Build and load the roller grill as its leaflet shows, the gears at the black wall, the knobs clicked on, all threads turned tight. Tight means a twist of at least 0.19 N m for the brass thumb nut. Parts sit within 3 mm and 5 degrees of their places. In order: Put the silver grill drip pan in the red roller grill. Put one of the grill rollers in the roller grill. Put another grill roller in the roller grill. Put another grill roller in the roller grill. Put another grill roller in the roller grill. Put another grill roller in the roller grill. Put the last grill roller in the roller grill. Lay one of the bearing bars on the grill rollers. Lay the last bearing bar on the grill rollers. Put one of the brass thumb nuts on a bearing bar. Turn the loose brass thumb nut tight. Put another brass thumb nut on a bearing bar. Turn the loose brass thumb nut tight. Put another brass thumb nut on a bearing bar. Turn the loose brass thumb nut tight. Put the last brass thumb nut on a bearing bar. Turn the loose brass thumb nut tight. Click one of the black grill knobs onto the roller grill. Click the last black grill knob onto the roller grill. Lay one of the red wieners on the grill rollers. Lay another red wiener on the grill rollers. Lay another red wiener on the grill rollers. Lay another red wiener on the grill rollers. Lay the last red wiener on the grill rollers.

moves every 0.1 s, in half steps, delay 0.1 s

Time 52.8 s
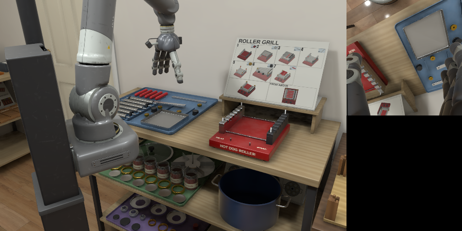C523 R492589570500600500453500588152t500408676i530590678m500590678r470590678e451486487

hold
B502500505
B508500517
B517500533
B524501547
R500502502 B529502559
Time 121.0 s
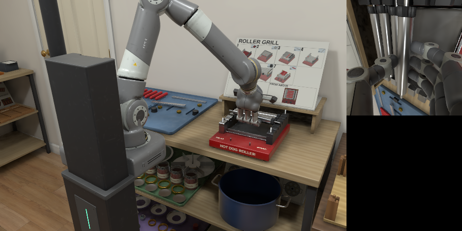C523 R579631542527582550451556434018t500477675i530519678m500519678r470519678e485511517

R497518503496500493500
R497516503494500491500
R497508503
R498506502498498498500
hold
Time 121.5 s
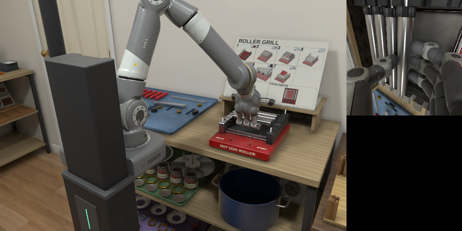C523 R579634542531582548454557432018t500477675i530519677m500519678r470519677e485511517

hold
R499506504t500511496i500493498m500493498r500493498
Rt500501500i500499500m500499500r500499500
Rt500499500i500501500m500501500r500502500
Rt500498500i500502500m500502500
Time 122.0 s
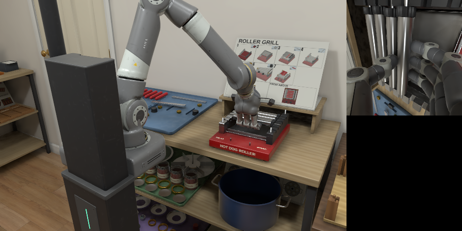C523 R579634542532582548454557432020t500476675i530520678m500520678r470520678e484511517

hold
hold
R501498504
R501484504i500499499m500499499
R493466506
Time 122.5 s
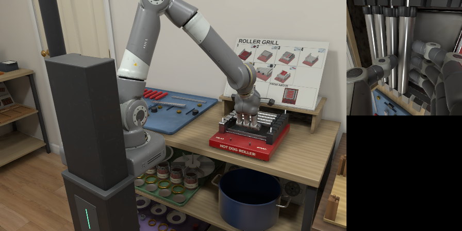C523 R578634542531582548454557432023t500476674i530522678m500522678r470522678e484511517

R481448508t500501500
R478450511i500498499
R479464507t500500501i500501500m500502500r500501500
R487482505t500499501i500502501r500502500
R495492503t500498501
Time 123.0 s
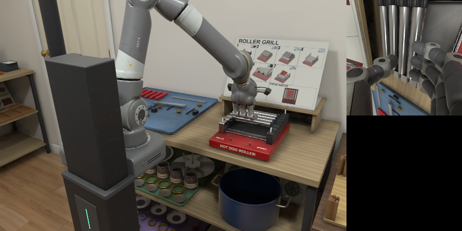C523 R574624544531582547454557431022t500476675i530521677m500522678r470521678e475506508

hold
Ri500501500
hold
R496492501500498500500r500501500
R489480504498494500500
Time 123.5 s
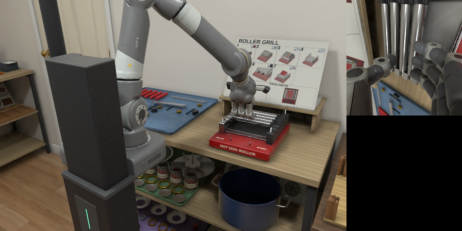C523 R574623544531583547454556431026t500474676i530524678m500524678r470523678e474506507

R472474514498484500500
R451476527497470503500
R427484540493456504500
R408494550491444504500
R397502555490436502500
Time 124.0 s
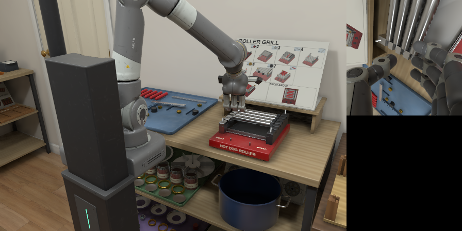C523 R560617552516585550474553419026t500474676i530524678m500524678r470524678e469504500

R394506557490434502500
R392510560490434502500
R392512560490434500500
R392514560489432498500
R390516560491434498500
